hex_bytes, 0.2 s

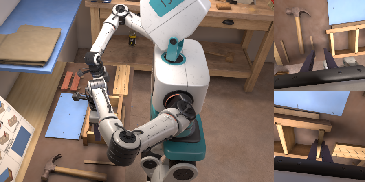R -86 1069 1137, 27 96 -1, 5 0 100, 14. L -100 975 818, 0 100 0, 5 0 100, 36. Base. Camera 1974, 4 66 75, 100 -6 0

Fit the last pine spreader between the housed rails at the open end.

8037FF80C800800800B79800800800800800800B79800800800
